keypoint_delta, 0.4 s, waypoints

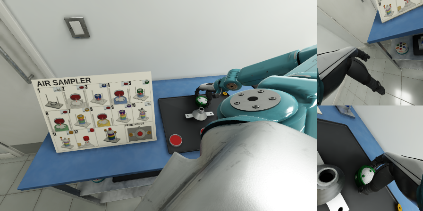R 246 483 510, 0 100 0, -48 0 88, 67, tips 15 2 125, 21 85 125, 4 85 125. L -354 469 -58, 5 100 -4, 79 -6 -61, 96, tips 15 12 123, 21 -106 124, 4 -106 125. Base. Head -53 46. Camera 1362, 0 72 70, 100 0 0

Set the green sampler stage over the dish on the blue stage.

R460440510493500513507500487t501515500i500491499m500495499 L501500500498500501498499501 B500500500
